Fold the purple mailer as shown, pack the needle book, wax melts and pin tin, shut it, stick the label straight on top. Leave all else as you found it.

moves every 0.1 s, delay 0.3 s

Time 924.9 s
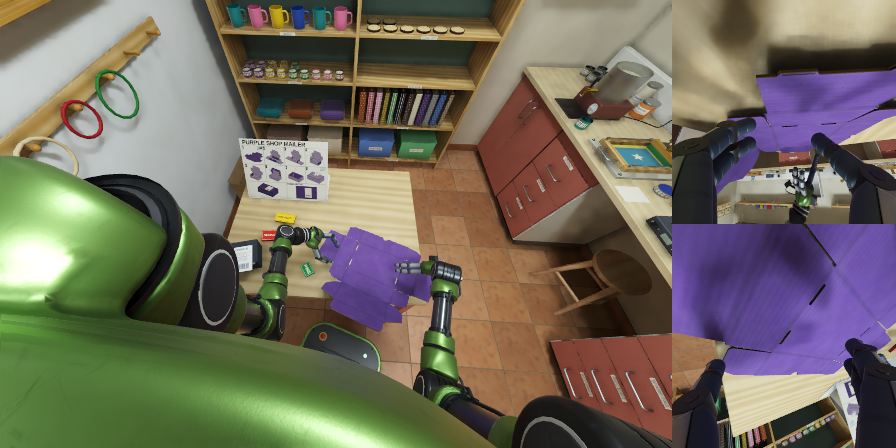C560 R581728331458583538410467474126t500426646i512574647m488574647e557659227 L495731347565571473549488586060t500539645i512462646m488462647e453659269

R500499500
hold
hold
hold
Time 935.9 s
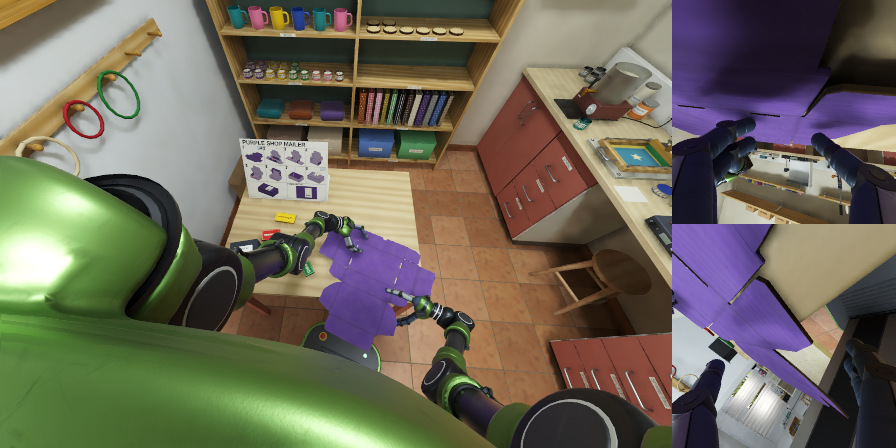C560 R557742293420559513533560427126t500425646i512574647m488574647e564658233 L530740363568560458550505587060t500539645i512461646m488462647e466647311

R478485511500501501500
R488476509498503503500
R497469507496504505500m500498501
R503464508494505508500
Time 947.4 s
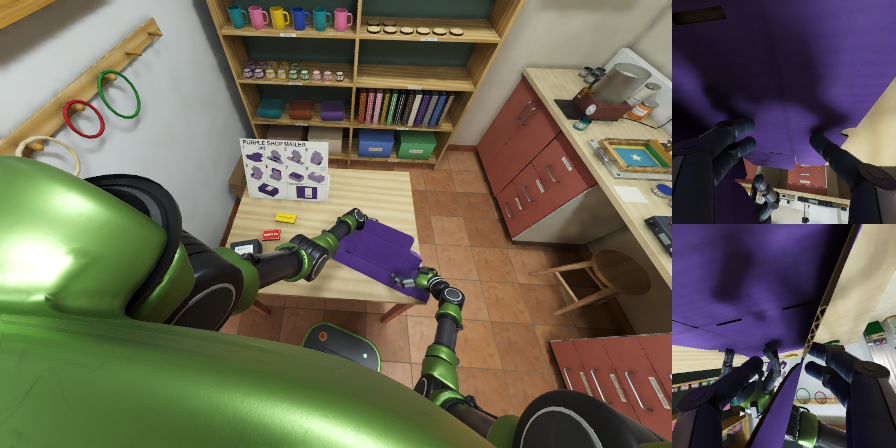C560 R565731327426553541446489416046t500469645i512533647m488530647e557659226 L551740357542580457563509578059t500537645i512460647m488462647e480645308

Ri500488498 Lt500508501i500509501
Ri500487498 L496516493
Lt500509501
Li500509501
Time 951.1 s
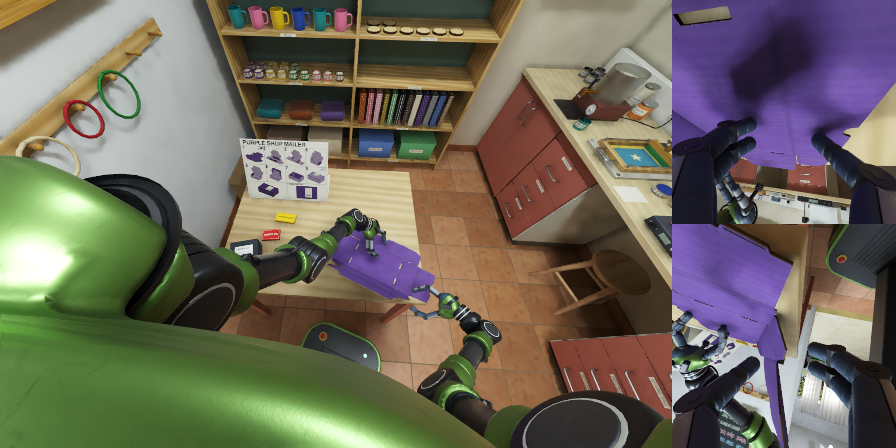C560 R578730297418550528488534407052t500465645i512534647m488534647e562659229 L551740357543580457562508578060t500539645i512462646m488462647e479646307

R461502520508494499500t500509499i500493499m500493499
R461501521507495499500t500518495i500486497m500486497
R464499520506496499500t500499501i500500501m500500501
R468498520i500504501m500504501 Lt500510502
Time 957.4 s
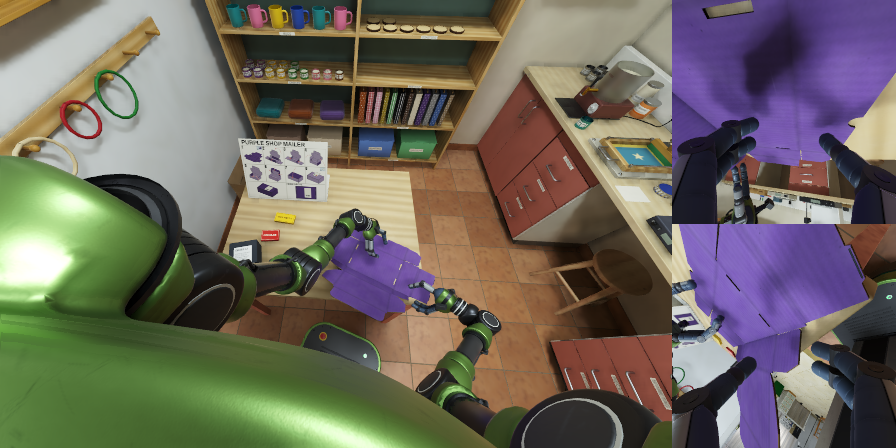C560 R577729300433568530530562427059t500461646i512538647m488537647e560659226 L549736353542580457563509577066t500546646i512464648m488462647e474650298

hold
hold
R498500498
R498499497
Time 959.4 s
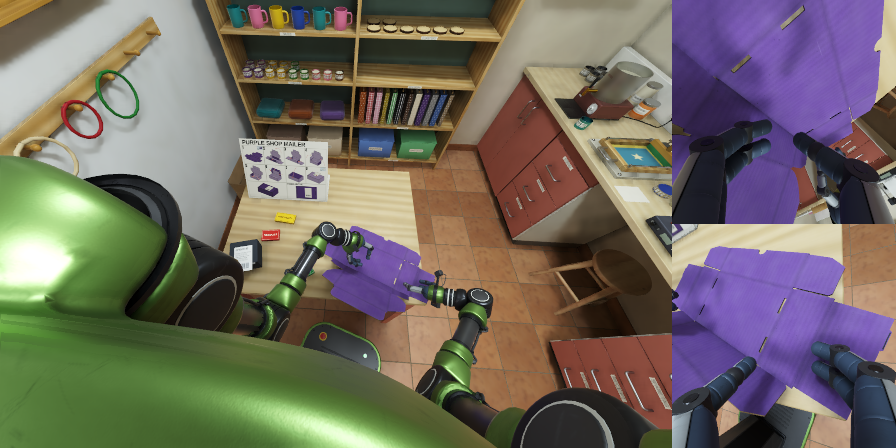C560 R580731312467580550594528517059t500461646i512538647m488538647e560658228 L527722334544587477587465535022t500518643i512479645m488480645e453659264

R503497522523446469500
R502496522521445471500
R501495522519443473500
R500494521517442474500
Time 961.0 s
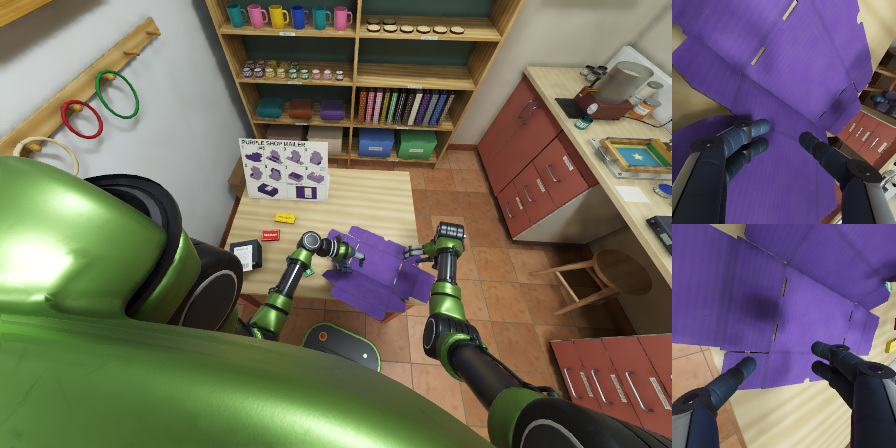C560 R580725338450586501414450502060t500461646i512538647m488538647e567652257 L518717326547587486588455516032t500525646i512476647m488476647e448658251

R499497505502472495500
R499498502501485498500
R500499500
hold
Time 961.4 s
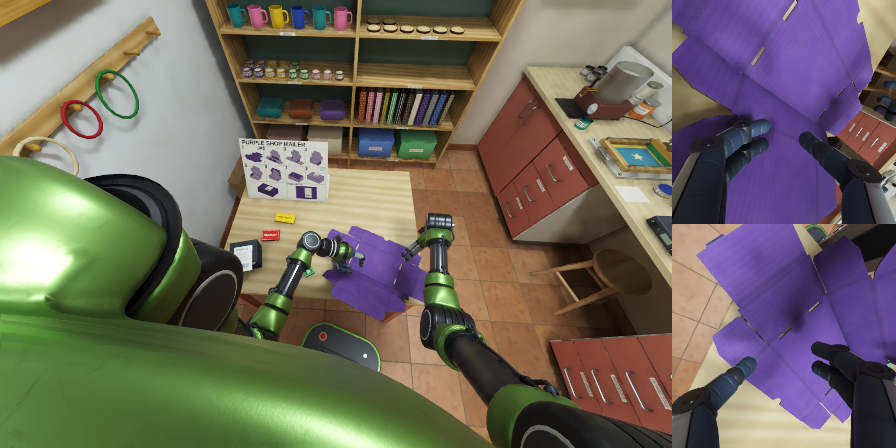C560 R580724342467592478425460447060t500461646i512538647m488538647e565650262 L519717326547587486588455516032t500525646i512476647m488476647e448658251

hold
hold
hold
hold
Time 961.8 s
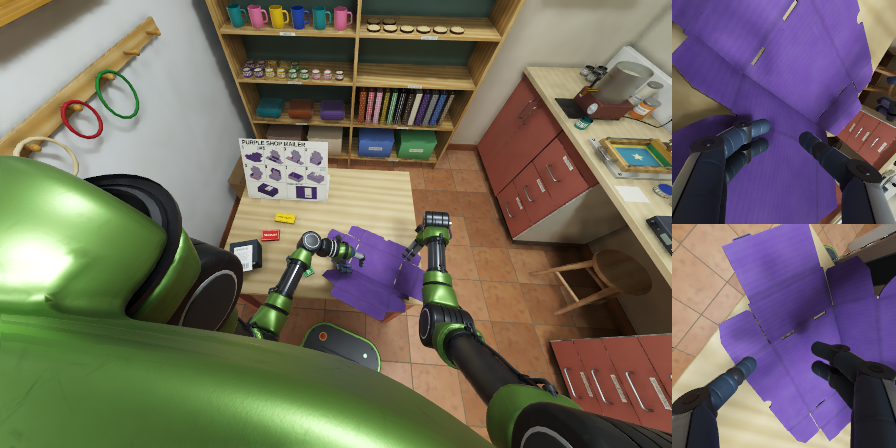C560 R580724343472593474432462437060t500461646i512538647m488538647e565649263 L518717326547587486588455516032t500525646i512476647m488476647e448658251

L500500499
R500499498 L500500500
hold
hold
R500499499 L500500499
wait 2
B504502497
B514508490
B526515481
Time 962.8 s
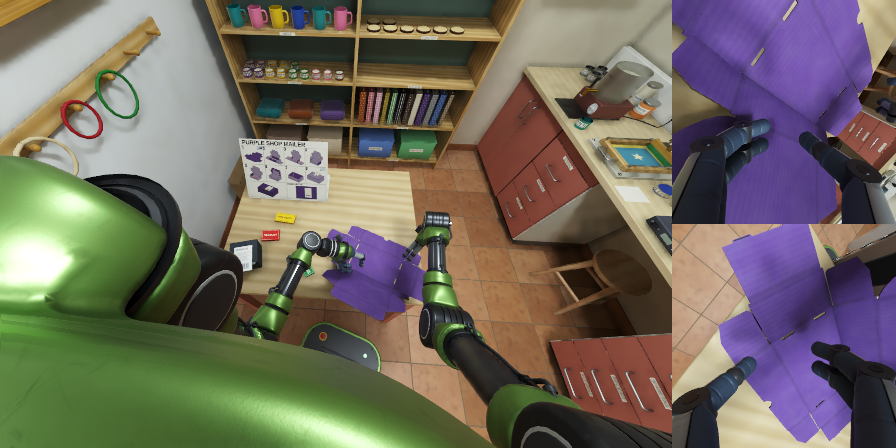C560 R580723343472593475432462437060t500461646i512538647m488538647e565649263 L519717326547587486588455516032t500525646i512476647m488476647e448658251

B533519475
B532519476
B523513484
hold
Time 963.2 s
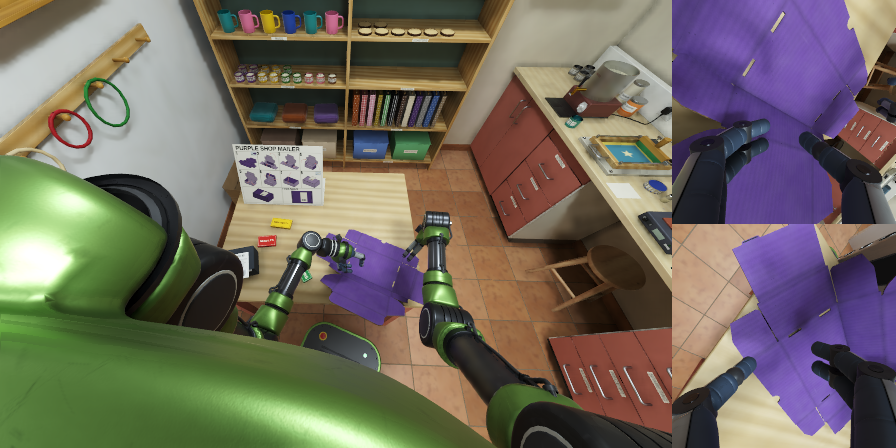C560 R580723344472593475432462437060t500461646i512538647m488538647e564649265 L519717328547587487588455516032t500525646i512476647m488476647e448658252

hold
hold
hold
hold
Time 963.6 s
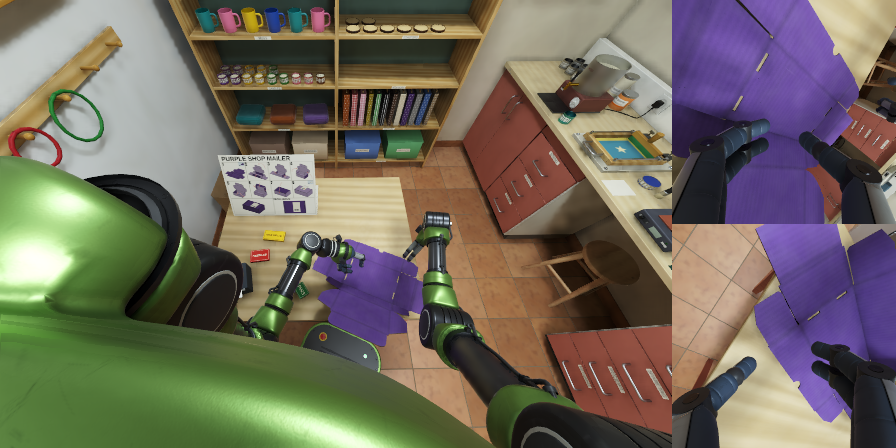C561 R580724340472592474432462438060t500461646i512538647m488538647e565649258 L519718323547587486588455516032t500525646i512476647m488476647e449657246

hold
hold
hold
hold
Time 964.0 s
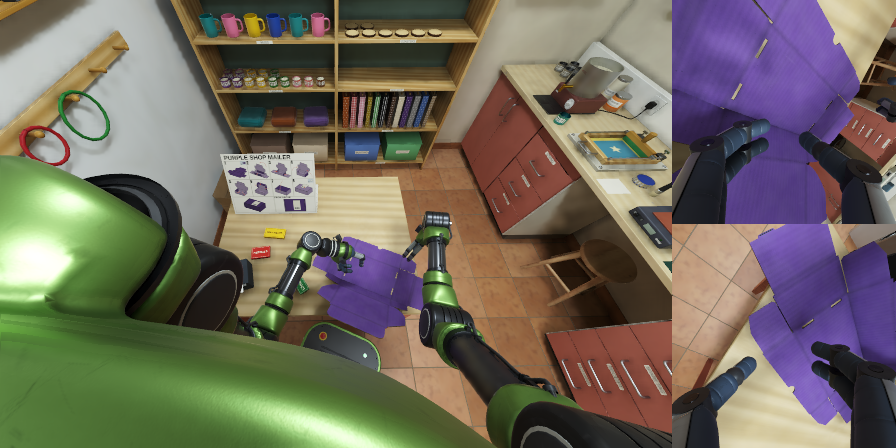C560 R580723343472593475432462437060t500461646i512538647m488538647e565649264 L519717327547587487588455516032t500525646i512476647m488476647e449658252

hold
hold
hold
hold
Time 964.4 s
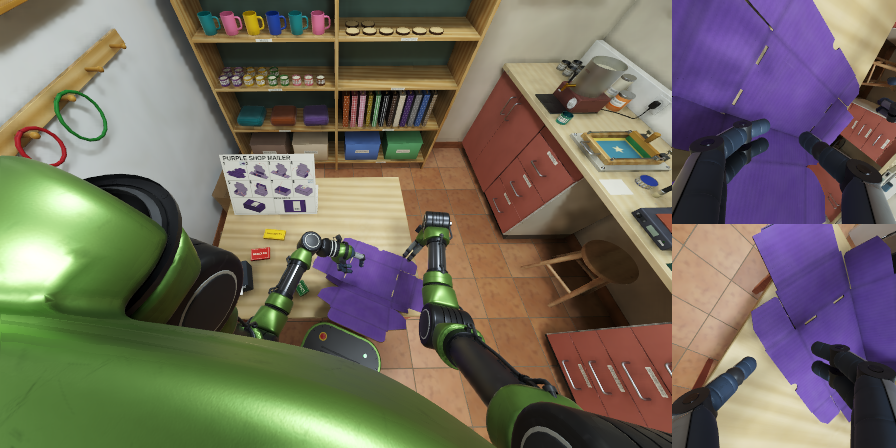C560 R580723343472593475432462437060t500461646i512538647m488538647e565650263 L519717326547587486588455516032t500525646i512476647m488476647e448658251

R489500504 L503501494505502505500
R477500507 L507501483511504510500
R461500512 L514500465516503510500
R452500516 L517497453517500505500
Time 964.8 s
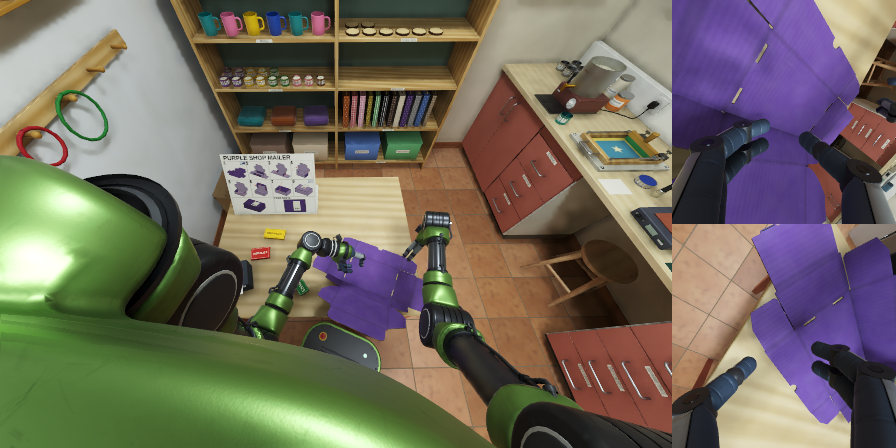C560 R580724343472593474432462437060t500461646i512538647m488538647e565649263 L519718326547587487588455516032t500525646i512476647m488476647e448658251

R453500516500501499500 L515495452507496495500
R460500514 L509494459496493487500
R474500509 L504498471491494486500
L500502479491495489500
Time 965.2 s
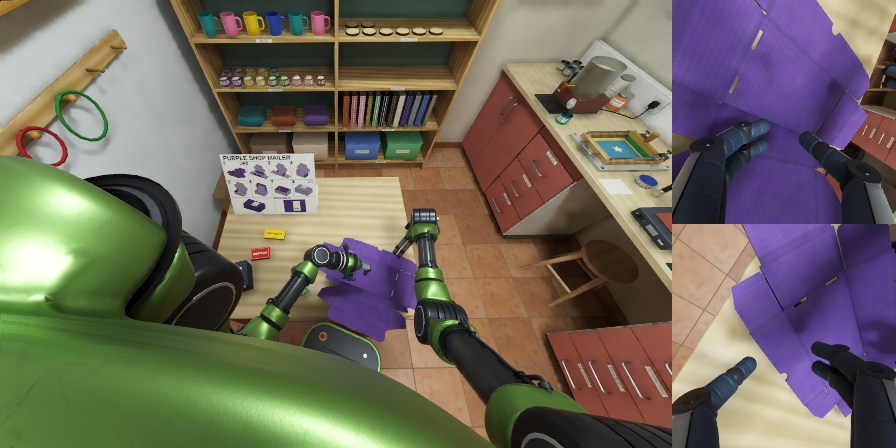C560 R568724347472593474432462437060t500461646i512538647m488538647e561649265 L523718316538592499592462508032t500525646i512476647m488476647e441656245

R495500502 L497509482
L495514481
L494517479
R500501498 L493517480
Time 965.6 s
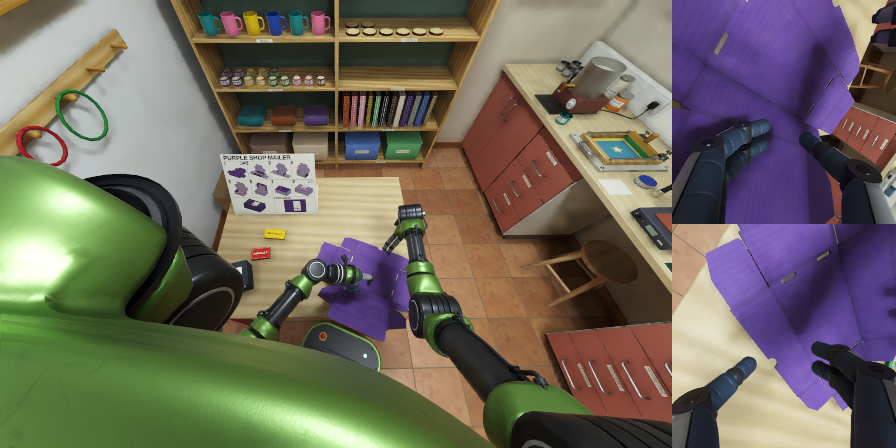C560 R560724350473593474431463438060t500461646i512538647m488538647e559647269 L525717306550586496586451517032t500525646i512476647m488476647e435653238

R499511497 L493516481500500499500
R499524497 L493515483
R499532496 L495511488
R499533495
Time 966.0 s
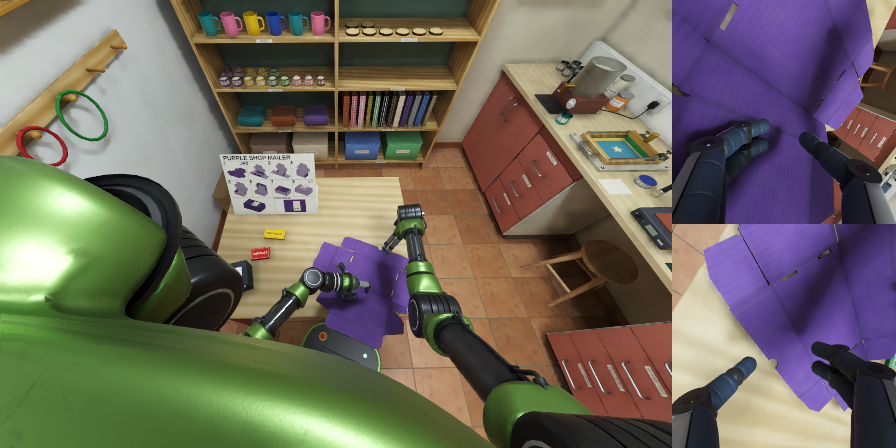C560 R560725350473593474431462438060t500461646i512538647m488538647e558647270 L523723300552586495585450518032t500525646i512476647m488476647e432651235

R497525491
R495516487 L500500498
R492508481
R491503477
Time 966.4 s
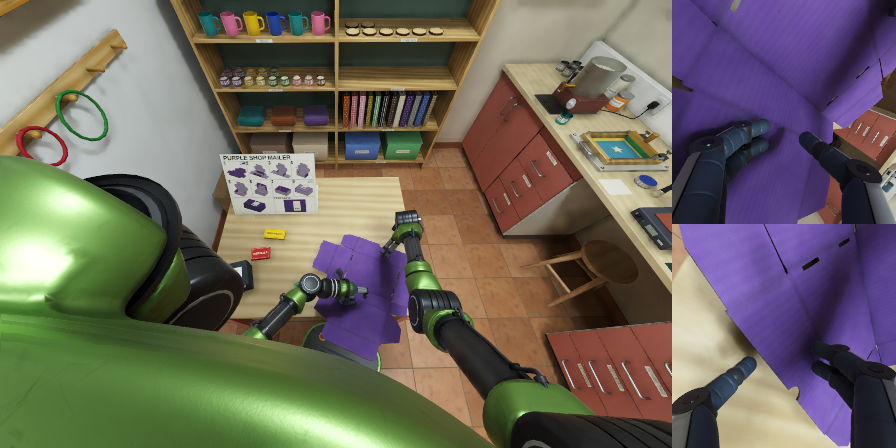C560 R560734349472593474431462438060t500461646i512538647m488538647e558645272 L522726297552585495584450518032t500525646i512476647m488476647e430651234

R492500481
hold
hold
hold
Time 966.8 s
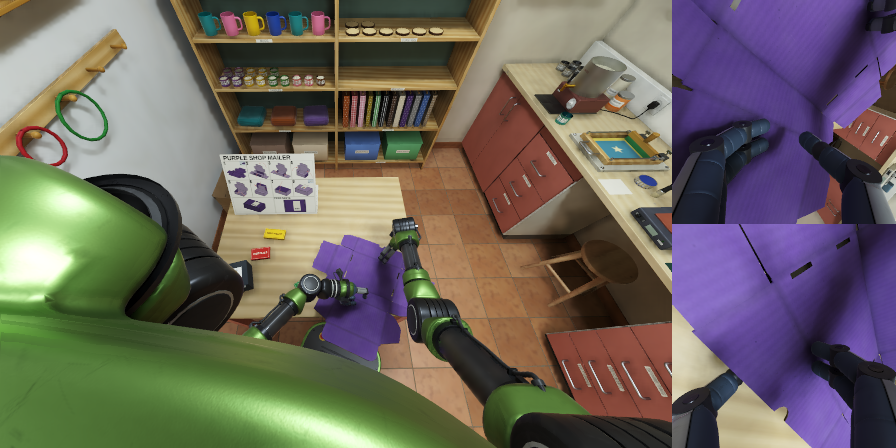C560 R557737343473593475431463438060t500461646i512538647m488538647e557649265 L521726297552585495584450518032t500525646i512476647m488476647e430650234

hold
R500500499
hold
hold
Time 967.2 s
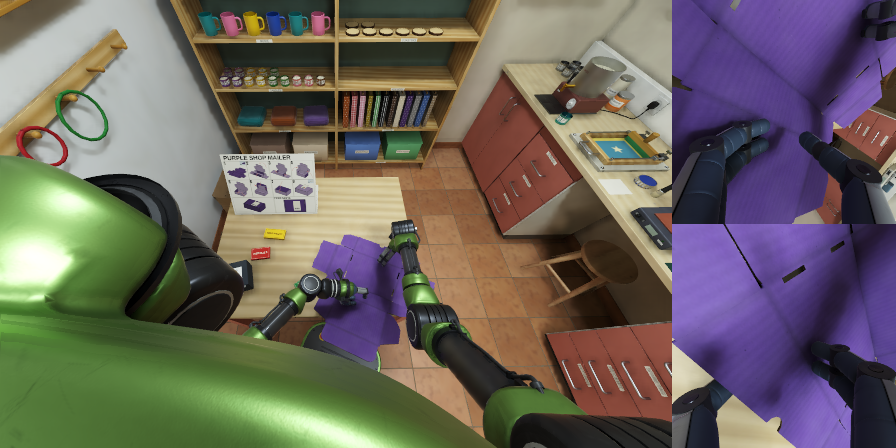C560 R556737342472593474431462438060t500461646i512538647m488538647e557649264 L521726297552585495584450518032t500525646i512476647m488476647e430650234

hold
L501499498
hold
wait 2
R501500500t500504500i500496500m500496500 L502494504
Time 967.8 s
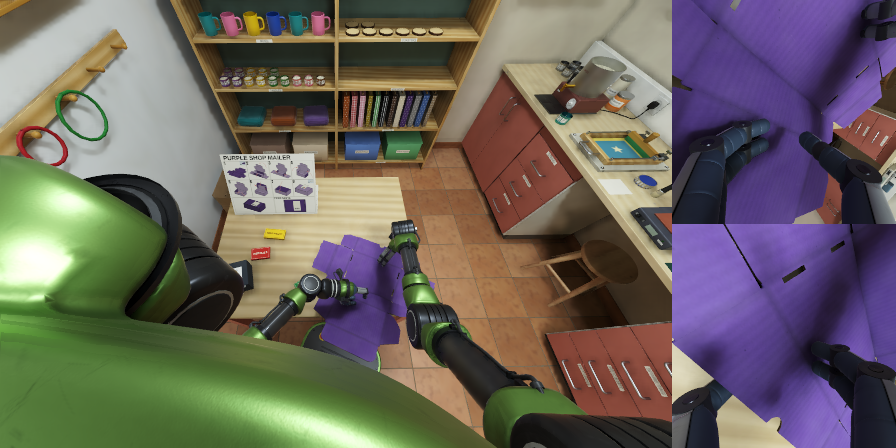C560 R556737342472593474431462438060t500461646i512538647m488538647e557649264 L522726297552585495584450518032t500525646i512476647m488476647e430650234

R502501501t500512500i500488500m500488500 L504488510
R503501502t500501500i500488500m500499500 L507481518
R504502502t500504499i500497499m500497499 L509478522
R504502502t500513496i500492497m500490497 L510479522
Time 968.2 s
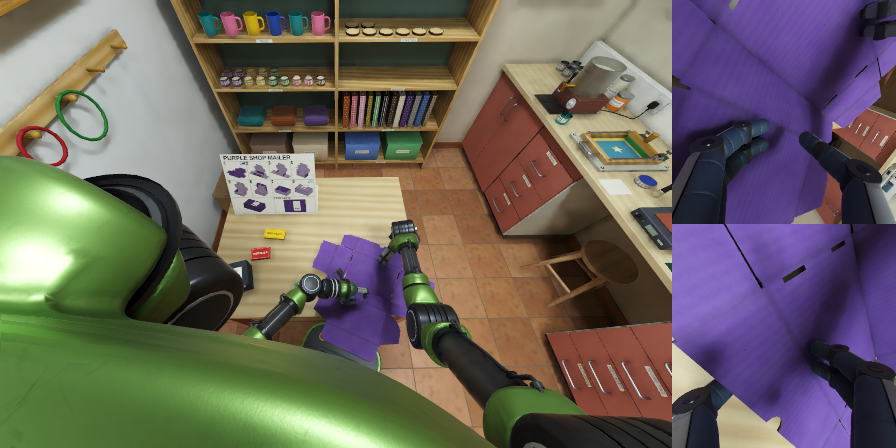C560 R557737342472593474431462438054t500464646i512534647m488536647e557649265 L522724298552585495584449518032t500525646i512476647m488476647e431651235

R504502503t500513497i500493498m500491498 L509484519
R504501503t500508498i500495499m500494499 L511493517
R503501502m500495499 L513504517
R503501501t500502499i500497499m500494499 L521518522
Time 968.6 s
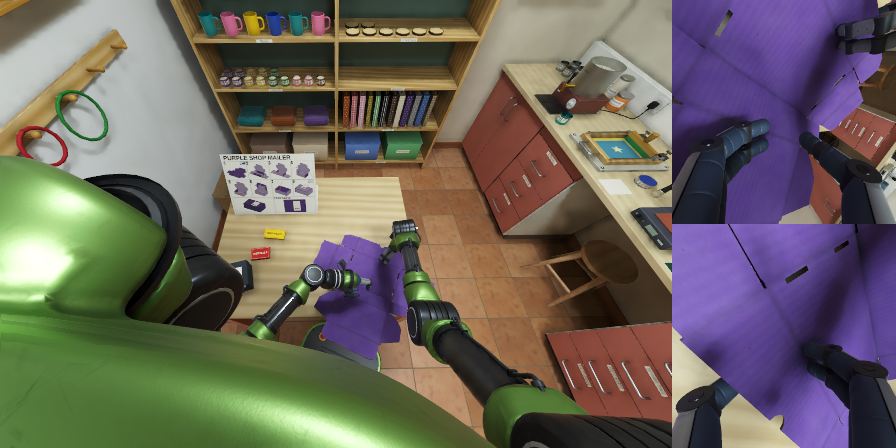C560 R558738343472592474431462438038t500474643i512528645m488531646e558648266 L525718305552585495584450518032t500525646i512476647m488476647e434652237

Rt500503499i500496499 L527528527
Rt500504499m500493499 L531533530
Rt500505499i500495499 L530532528
Rt500505499m500492499 L523529522
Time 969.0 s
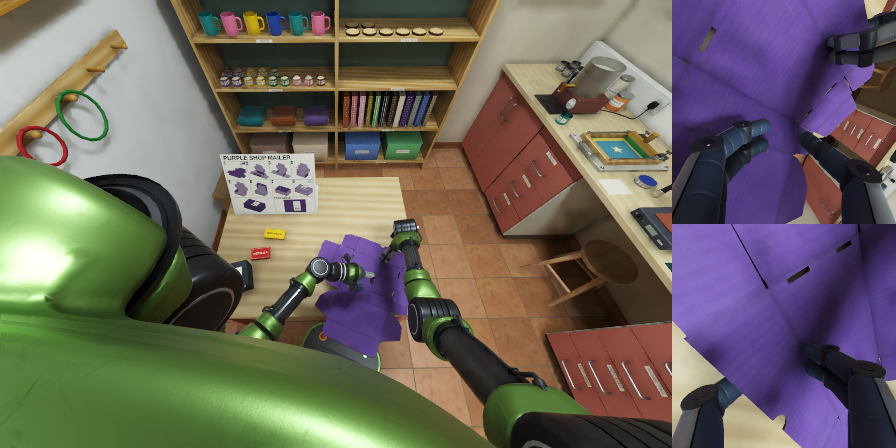C560 R559738344472592474431462438036t500476643i512527645m488530645e558648268 L530721310552585495584449518032t500525646i512476647m488476647e437654242

Rt500511497i500488498m500485497 L515524514
Rt500512497i500488498m500483497 L508522507
Rt500511497i500488498 L503522502
Rt500509498m500486497 L501522501
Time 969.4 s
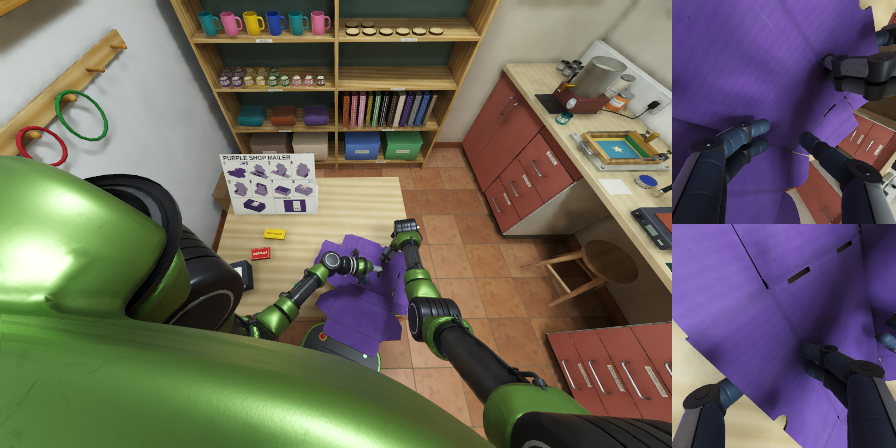C560 R559739344472592474432462438031t500479642i512524645m488530646e558648267 L538731319552585494584450518032t500525646i512476647m488476647e446658254

Rt500507498i500492498m500487497 L500521500
Rt500506499i500494499m500488498 L500516500
Rt500502501i500499501m500496500 Li500492503
Rt500500502i500502502m500502502 Li500489504
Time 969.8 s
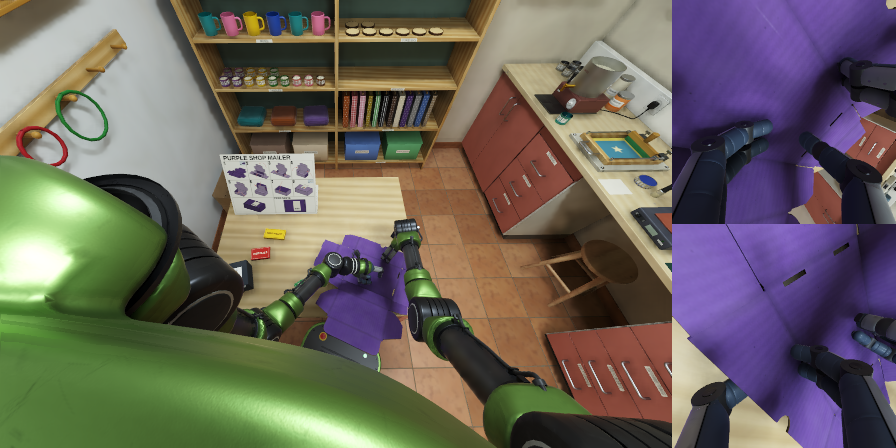C560 R559739344472592474432462438013t500487641i512514643m488520645e558648268 L540738320552585495584449518029t500525646i512481645m488476647e449658260

Rt500499501i500505502m500505502 Li500486505m500495502
R500498501t500491503i500511503m500508503 Li500484506m500494503
Rt500489502i500511502m500508501 Li500483506m500493503
Rt500489502 Li500481506m500492503
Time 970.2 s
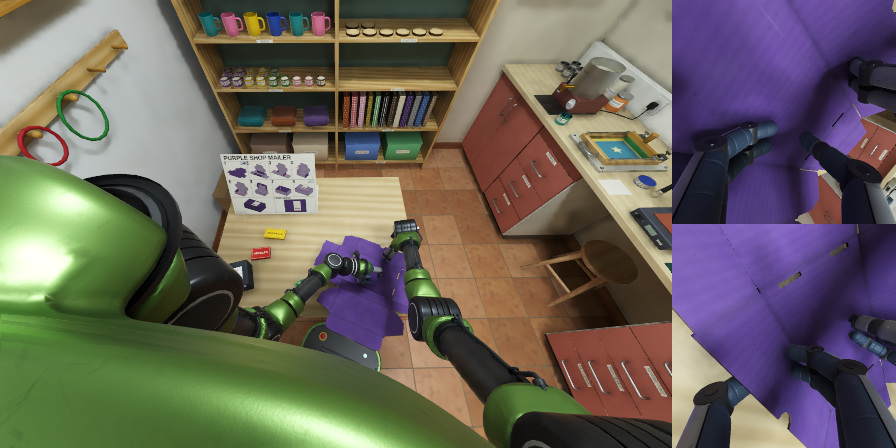C560 R559739344472592474431462438012t500484644i512512644m488515645e559647268 L540739321551586495585450518026t500525646i512485643m488480645e450659261

Rm500503500 Li500480506m500492503
Rt500497500 Li500479505m500491503
R500500500500500500500t500499499 L500500500500500500500i500477505
Rt500501499 Li500476505m500491503
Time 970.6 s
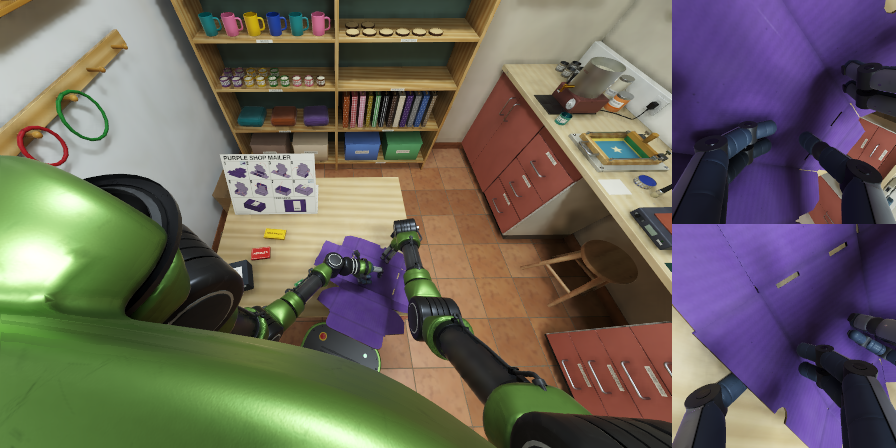C560 R559739345472593474431462438035t500471646i512523646m488524646e558647269 L540739321551586495585450518027t500525646i512483645m488479646e451659261

Li500475505m500491502
Rt500502500 Li500476504
R500499499t500502500 Lm500493501
L497505498i500476503m500494501
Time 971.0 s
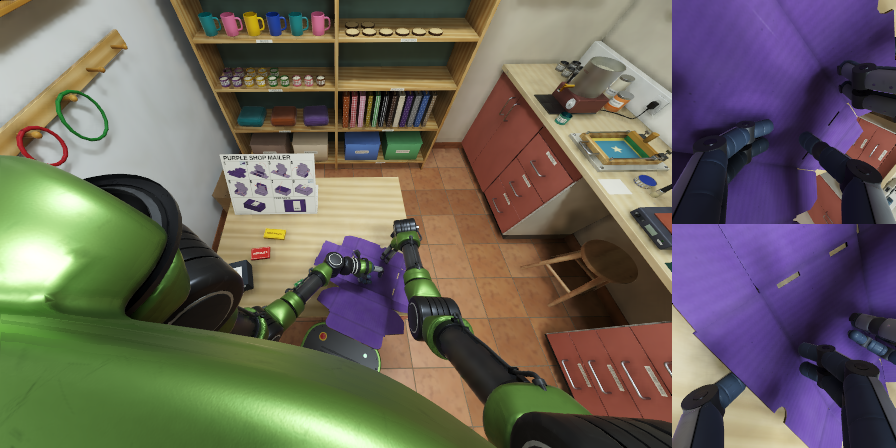C560 R559739345472592474431462438035t500472645i512524646m488524647e558647268 L540738321551586495585450518030t500525646i512480646m488476647e450659261

R500499498t500503500 L496509496m500495501
R499498497501500500500 L495513495
Rt500504500 L495513495499501500500i500476503m500496501
Li500474503m500495501
Rt500505499 Li500472504
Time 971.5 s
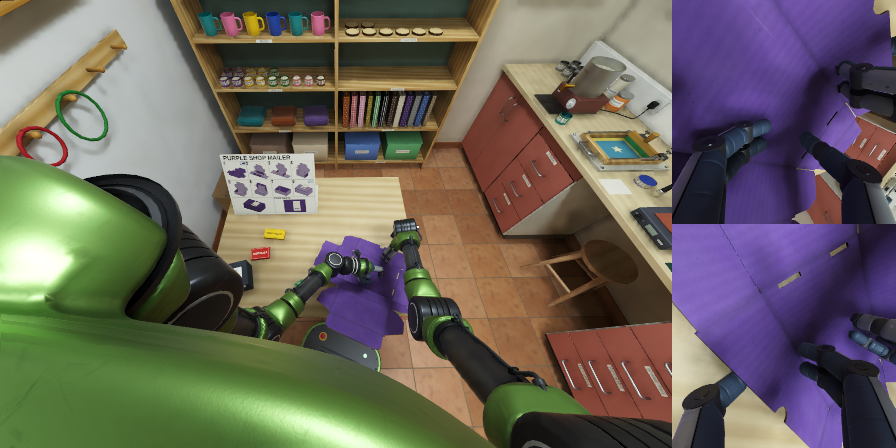C560 R559739344472592474432462438034t500472646i512524646m488524647e558648268 L540738321552585495585450518031t500525646i512479646m488475647e450659260

L497510496499500500500i500470504
Rt500505499 Li500469504m500492502
Li500467504
R502498498500503500500 Li500466504
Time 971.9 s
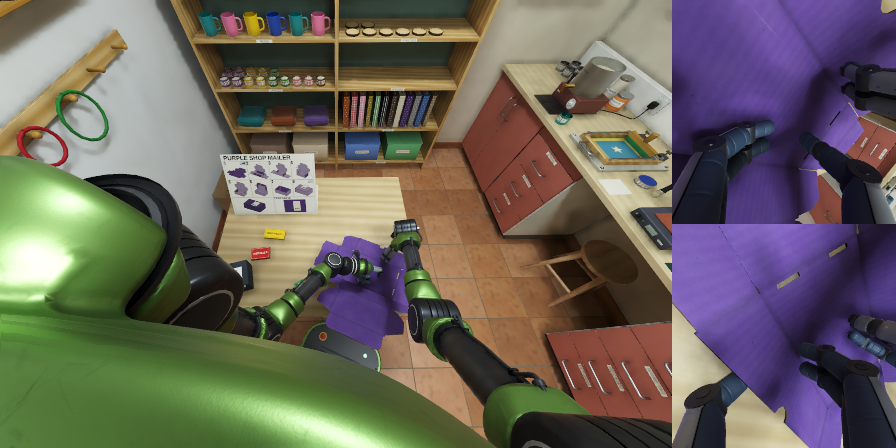C560 R559738344472593475432462437033t500474646i512524646m488524647e558648267 L540739321552585495585450517028t500525646i512482645m488478646e450659261

R508492497497509503500t500504499 L497511496i500465504m500491502
R515487495495516507500 L497512496i500464504
R520483494493520510500 L497513496i500463503
R520481492493523511500 Li500462503m500490502
R517479488493525513500 Li500460503
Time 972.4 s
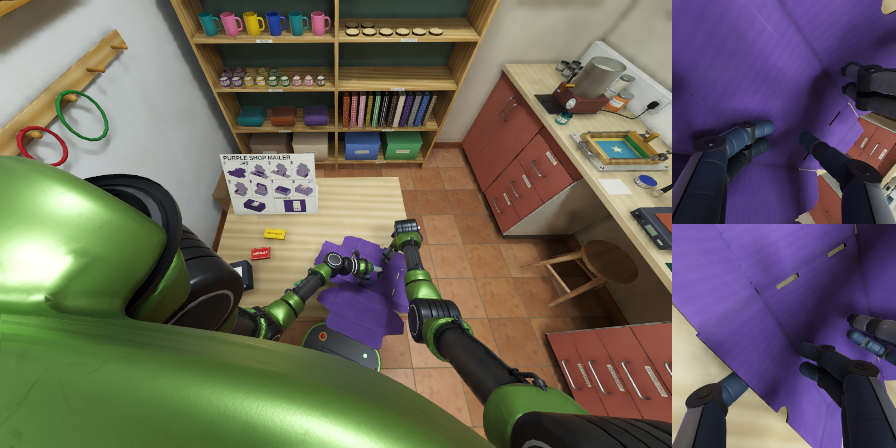C560 R559738344470592475430461440032t500475646i512524646m488524647e558648267 L540739321552585495585450517029t500525646i512481645m488477646e450659261

R512479483494527514500 Li500459503
R507481478494529514500 Li500458503m500489503
R502484474495531514500
R499489471496533514500 Li500457503m500489503
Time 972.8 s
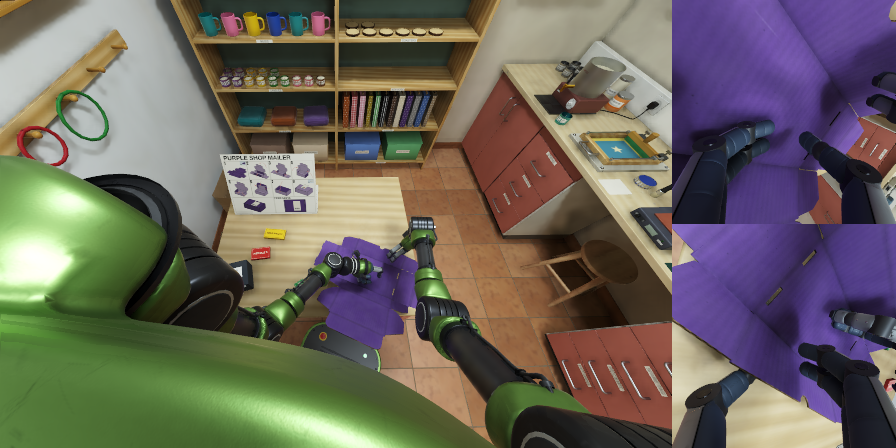C560 R565732342454586477424449461033t500474646i512524646m488524647e563648267 L540739321552585495585450517028t500525646i512482645m488478646e450659261

R496495471498533514500 Li500457502
R495500472499532513500t500504499 Li500456502m500488503
R493504475500529511500 L497514496
R492507476500526510500 Li500455502
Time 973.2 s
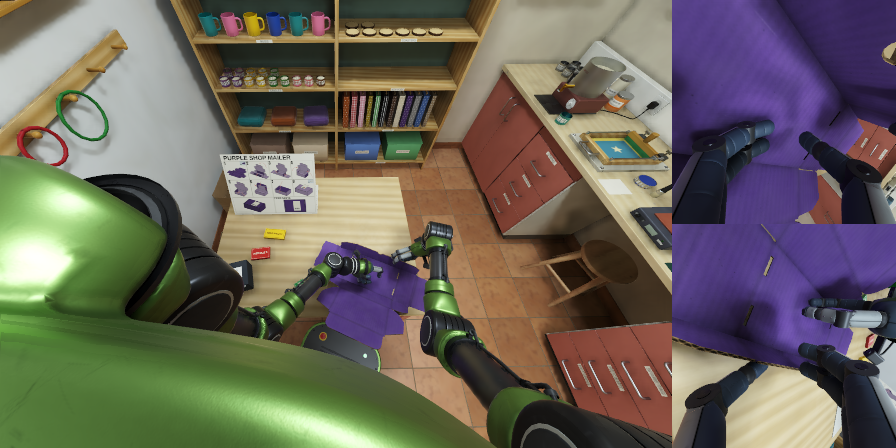C560 R566727336436576492424436489032t500475646i512524646m488524647e565652258 L540739321552585495585450517029t500525646i512481645m488477646e450659261

R494507482500521508500 Lm500488503
R501501497500514505500 Li500456501
R509496512499508503500t500499500
R516496521500507503500t500498501
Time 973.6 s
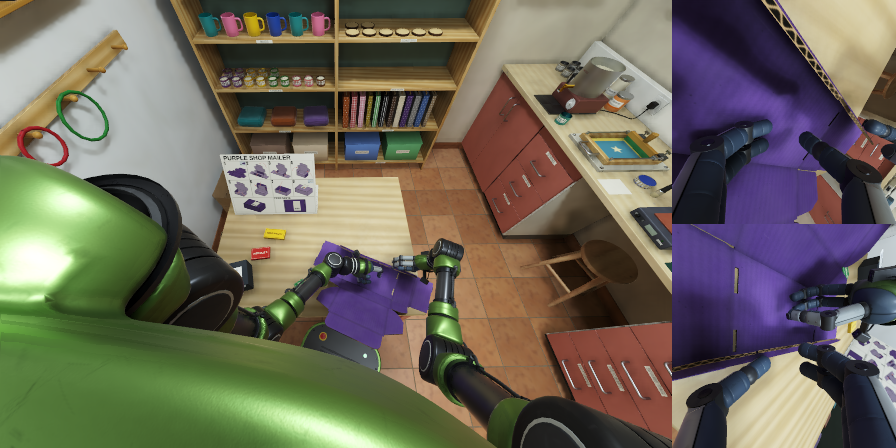C560 R564727328428567518435426514029t500478645i512524646m488524647e562657242 L540739322552586495585450517030t500525646i512479645m488476646e450659262

R520500524500507503500t500496501
R523505521501507504500t500495502
R525509516501506504500t500495501
R529513510501504504500t500496501
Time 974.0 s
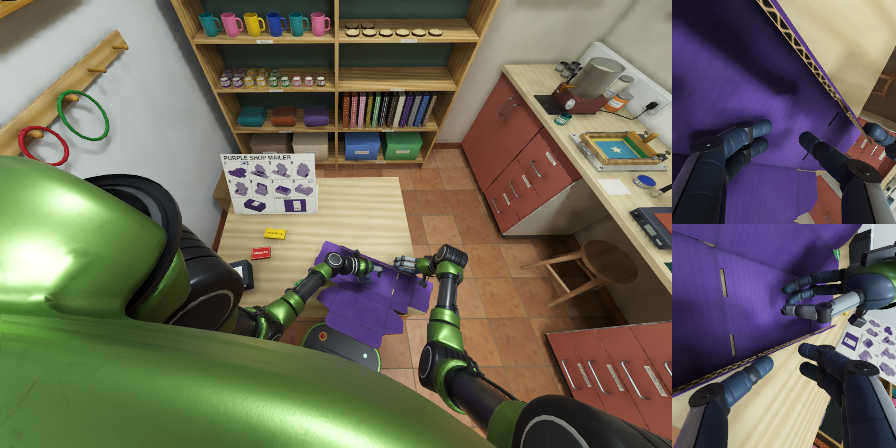C560 R567726331427564526440423521027t500479644i512524646m488524647e565656245 L540739322552586495585450517030t500525646i512479645m488476646e450659262

R529514506501502503500 Li500455501
R521511503 Lm500488503
hold
Rt500501500
